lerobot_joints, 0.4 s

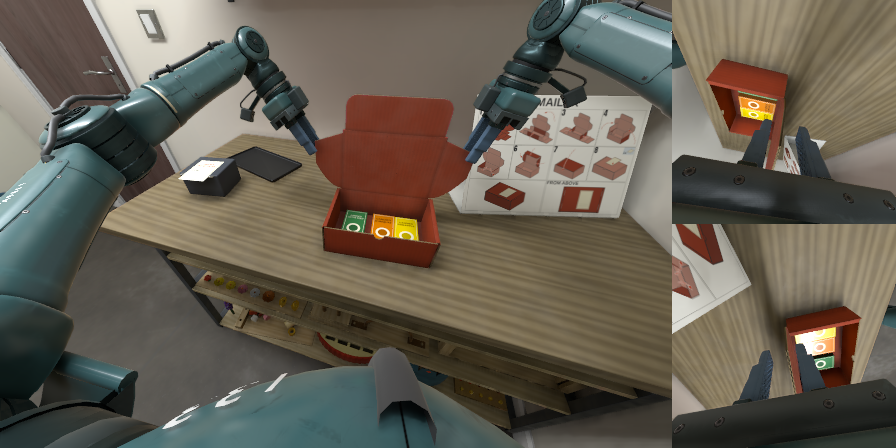R joints 107 20 -91 46 109 -98 -62, 605 -164 199, 0 22 -98, -100 -1 0, 30. L joints 97 31 -78 50 117 -93 -66, 604 177 185, 0 -56 -83, 100 -1 0, 32. Torso joints 266. Base. Head 12 42. Camera 111 17 400, 73 16 -67, 21 -98 0
{"right_j1.pos": 106.7, "right_j2.pos": 20.4, "right_j3.pos": -91.2, "right_j4.pos": 45.6, "right_j5.pos": 109.4, "right_j6.pos": -98.5, "right_j7.pos": -62.3, "right_grip.pos": 27, "left_j1.pos": 96.7, "left_j2.pos": 30.7, "left_j3.pos": -77.9, "left_j4.pos": 49.8, "left_j5.pos": 116.7, "left_j6.pos": -92.8, "left_j7.pos": -66.0, "left_grip.pos": 29, "t1.pos": 265.8, "forward.pos": 0.0, "left.pos": 0.0, "turn_left.pos": 0.0, "pan.pos": 12.1, "tilt.pos": 42.1}

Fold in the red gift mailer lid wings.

{"right_j1.pos": 105.6, "right_j2.pos": 21.1, "right_j3.pos": -91.1, "right_j4.pos": 47.5, "right_j5.pos": 108.9, "right_j6.pos": -97.1, "right_j7.pos": -61.5, "right_grip.pos": 21, "left_j1.pos": 95.5, "left_j2.pos": 30.7, "left_j3.pos": -77.9, "left_j4.pos": 51.3, "left_j5.pos": 116.4, "left_j6.pos": -91.3, "left_j7.pos": -65.4, "left_grip.pos": 20, "t1.pos": 265.9, "forward.pos": -0.1, "left.pos": 0.0, "turn_left.pos": 0.0, "pan.pos": 12.1, "tilt.pos": 42.0}
